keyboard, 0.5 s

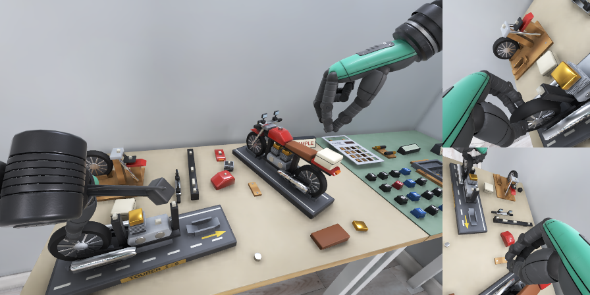R 208 136 309, 0 100 0, -93 0 36, 0, tips 16 44 124, 24 53 126, 6 50 125, -10 42 60, -21 40 55. L -222 304 199, -33 94 -12, 36 1 -93, 15, tips 15 -31 124, 24 -61 125, 7 -61 125, -10 -42 56, -22 -42 51. Base. Camera 422, 4 54 84, 100 -7 0

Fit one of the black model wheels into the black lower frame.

R> middle -1 0 1 L> f4 x14
